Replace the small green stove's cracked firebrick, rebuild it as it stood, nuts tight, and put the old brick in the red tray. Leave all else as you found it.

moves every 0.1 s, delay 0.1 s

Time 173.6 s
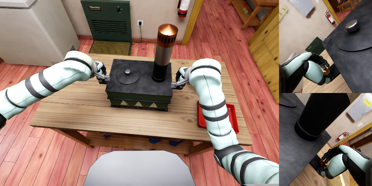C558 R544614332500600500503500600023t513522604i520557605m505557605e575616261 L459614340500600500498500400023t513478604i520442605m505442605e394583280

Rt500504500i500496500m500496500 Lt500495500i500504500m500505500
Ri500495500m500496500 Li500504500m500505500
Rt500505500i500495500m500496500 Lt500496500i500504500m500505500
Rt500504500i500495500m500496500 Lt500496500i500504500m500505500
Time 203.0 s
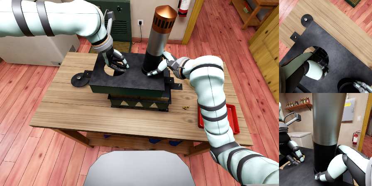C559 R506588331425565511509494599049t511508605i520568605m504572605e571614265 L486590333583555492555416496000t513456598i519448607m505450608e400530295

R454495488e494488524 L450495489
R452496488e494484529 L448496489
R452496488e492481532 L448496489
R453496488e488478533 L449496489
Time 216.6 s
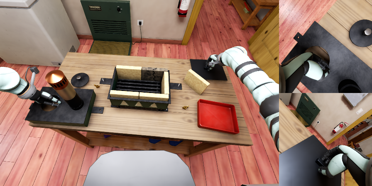C559 R602642382500600500509500600020t512523604i520555605m505556605e601583286 L409633318583555492555416496000t515458599i521449606m507450608e372543262

Rm501503501
hold
hold
hold
R497483497t501496501i500503500m500503500
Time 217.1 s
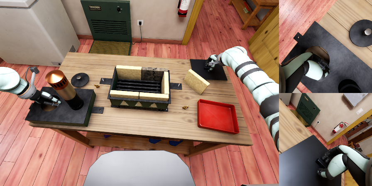C559 R602642382500600500509500600025t512521604i520558605m505559605e601583286 L409633318583555492555416496000t514458599i521449606m507450608e372543262

R491469495
R479467490
R466469486t500499500
R460470484
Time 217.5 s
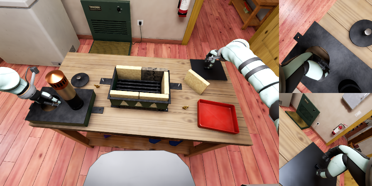C559 R593629378501600500509500600031t513517605i520561605m505561605e607581282 L408633318583555492555416496000t514458599i521449606m507450608e372543262

R458471484
R458470484
R459470484
R459471484
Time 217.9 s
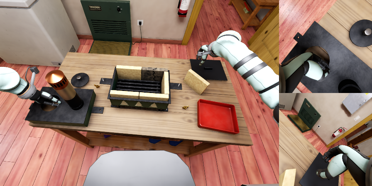C559 R575617372501600500509499600031t513517605i520561605m505562605e607581282 L409633318583555492555416496000t514458599i520449606m507450608e372543262

R458472484
R456474484
R454479483
R453485482e481499516
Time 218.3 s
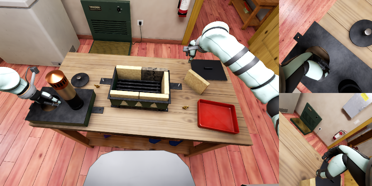C559 R555606365501600500509500600031t513517605i520561605m505562605e602580287 L409633318583555492555416496000t514458599i520449606m507450608e372543262

R453491481
R452495481
R451497482
R452499482
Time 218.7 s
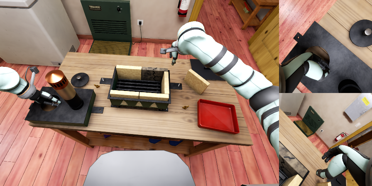C559 R536604358501600500509500600031t513517605i520561605m505562605e595581292 L409633318583555492555416496000t514458599i520449606m507450608e372543262

R455501482
R470509487
R487518493
R497522497
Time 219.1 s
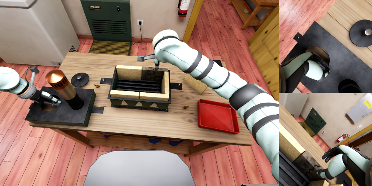C559 R519607352501600500509500600031t513517605i520561605m505562605e583584296 L409633318583555492555416496000t514459599i520449606m507450608e372543262

R501521499
R501512499
hold
Li498510497
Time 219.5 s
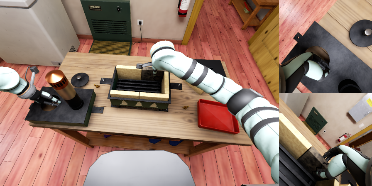C559 R519615352500600500509500600031t513517605i520561605m505562605e582587294 L409633318583555492555416496000t514459599i520449606m507450608e372543262

Rt500504500i500497500m500497500
R502498498t500506500i500494500m500495500
Rm500495500
Rt500505500i500494500m500494500
R501498499t500505500i500494500m500494500
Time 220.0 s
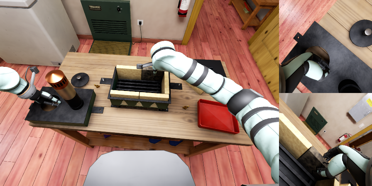C559 R519615352500600500509500600022t513522605i520556605m505557605e582587294 L409633318583555492555416496000t514459599i521449607m507450608e372543262

Ri500496500m500494500
Rt500501500i499498500m500499500
Rt500508497i499496498m500497498
Rt501515495i498493498m500494497
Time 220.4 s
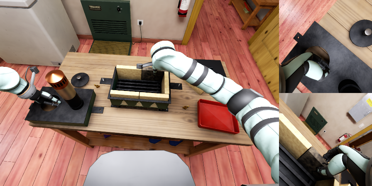C559 R519615352500600500509500600017t513524605i520553606m505553606e582587294 L409633318583555492555416496000t514459599i521449607m507450608e372543262

Rt502520493i498490497m499491496
hold
Ri499489496m499491496
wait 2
R501491499
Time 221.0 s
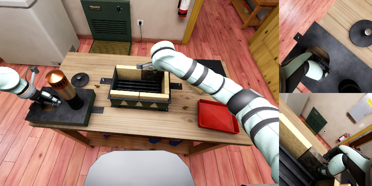C559 R519615352500600500509500600014t513526604i520552605m505552605e582587294 L409633318583555492555416496000t514459599i521449607m507450608e372543262

R501483498
R501473498
R501464499
R501460499
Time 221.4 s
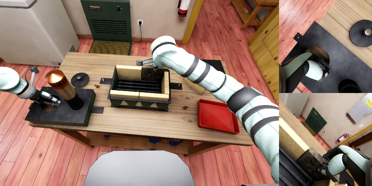C559 R519607352500600500509500600014t513526604i520552605m505552605e581584296 L409633318583555492555416496000t514459599i521449607m507450608e372543262

R501460498e497480512
R501460498
R502463499
R502477499
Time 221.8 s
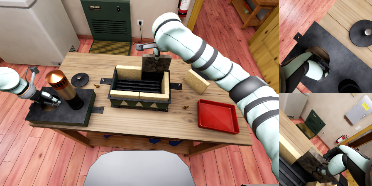C559 R519591352500600500509500600014t513526604i520552605m505552605e580575301 L409633318583555492555416496000t514459599i521449607m507450608e372543262

hold
hold
R501497498
hold
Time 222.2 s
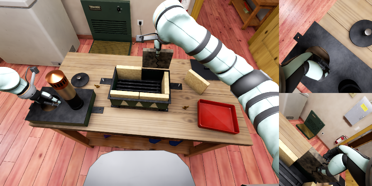C559 R519588352500600500509500600014t513526604i520552605m505552605e580574302 L409633318583555492555416496000t514459599i521449607m507450608e372543262

hold
R513492492499495499500
R527487484498490499500
R537490478497487498500
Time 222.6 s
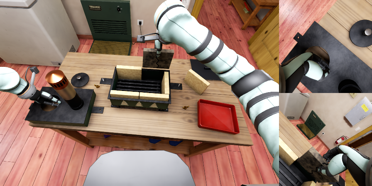C559 R523586350501600499503501600014t513526604i520552605m505552605e586574300 L409633318583555492555416496000t514459600i520449607m507450608e372543262

R542496475496484497500
R545499474496483497500e539510473
R545500473496483498500
R545500473496483497500
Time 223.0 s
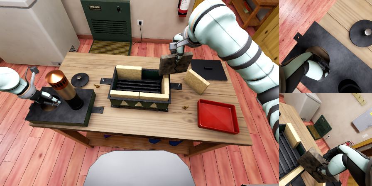C559 R540585339505600495480506598014t513525604i520552605m505552605e603577288 L409633318583555492555416496000t514459599i521449607m507450608e372543262

R545499474496483497500e532505467
R545499474495482497500e528505466
R545500473495482497500e527503464
R544500473496483496500e524501464
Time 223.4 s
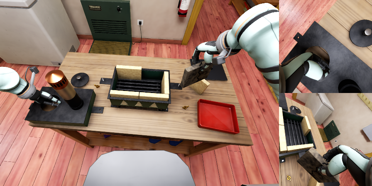C559 R557586330511599492458512590014t513525604i520552605m505552605e614579277 L409633318583555492555416496000t514459599i521449607m507450608e372543262

R544500473496483496500e521500464
R544500474495483497500e518499465
R543501474495483497500e515500467
R539505476495483497500
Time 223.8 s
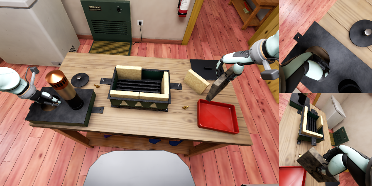C558 R576587319517598490437519575014t513525604i520552605m505552605e623580260 L409633318583555492555416496000t514458599i521449607m507450608e372543263

R534509479496483496500
R529514482496483496500
R524520485495482497500
R519525488495482497500e494516490
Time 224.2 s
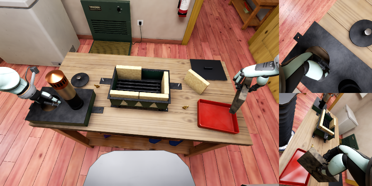C559 R591591310525596490421526555014t513525604i520552605m505552605e626582248 L408633318583555492555416496000t514458599i521449607m507450608e372543263

R514529490496483496500
R510531492496483496500
R509532493496484497500e494511493
R506531495498490498500e491514493
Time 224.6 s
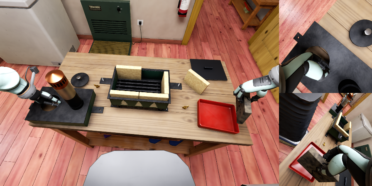C559 R598605306532594491411533530014t513525604i520552605m505552605e623589243 L408633318583555492555417496000t514458599i521449607m507450608e371543263

R502529497499496499500
R500527498
R500523499
R500518499
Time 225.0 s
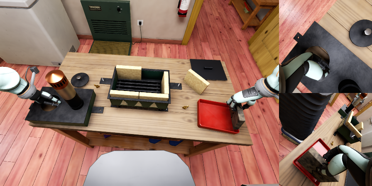C559 R600619305534594492409535520014t513525604i520552605m505552605e617597240 L408633318583555492555416496000t514458599i521449607m507450608e372543263

R500514498t501515496i498493498m500494498
R500507498t500505498i499498499m500498499
Rt500499500i500501500m500501500
Rt500499500m500501500
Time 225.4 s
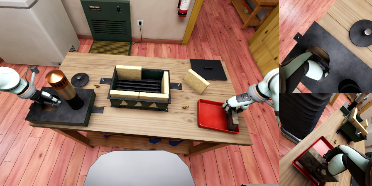C559 R600626305534594492409535521015t513525605i520552606m505552605e613602239 L409633318583555492555416496000t514458599i521449607m507450608e372543263

Rt500498500i501501500m500502500
Rt500498500i500502500m500502500
Rt500495500i500506500m500505500
Rt500496500
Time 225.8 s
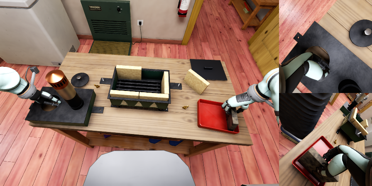C558 R600626305534594492409535521022t512522605i520556606m505556605e613602239 L409633318583555492555416496000t514458599i521449607m507450608e372543263

Rt500498500
Ri500501500
Rt500499500i500501500m500501500
R498501499500499498500t500498500i500502500m500503500
